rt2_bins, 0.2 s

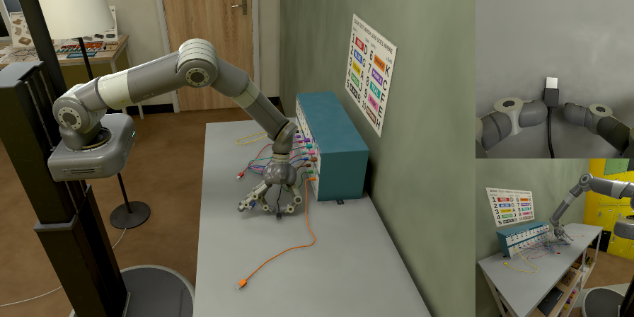R 637 -46 15, -10 -39 -92, -99 12 6, 14, tips 0 -20 159, 30 125 157, 0 17 160, -30 124 157. Base. Camera 510 -1015 893, 0 83 -55, 100 -4 -5

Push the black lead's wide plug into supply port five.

0 128 126 130 128 128 128 222 128 128 128 128 128 128 128 128 128 128 128 128 128 128 128
